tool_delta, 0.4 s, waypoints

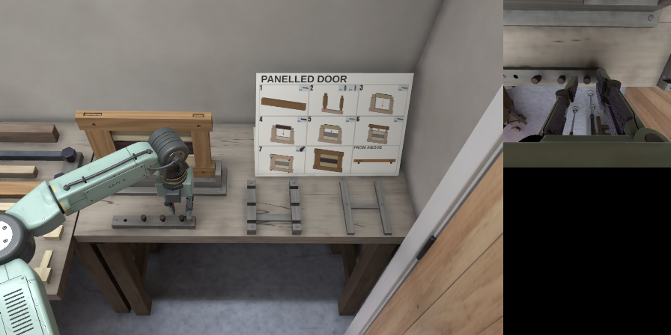R -162 1009 606, 0 100 -2, 100 0 1, 32. Base. Camera 1078, 2 81 59, 100 -2 0

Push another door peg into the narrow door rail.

R499500504500497500500 B500500500
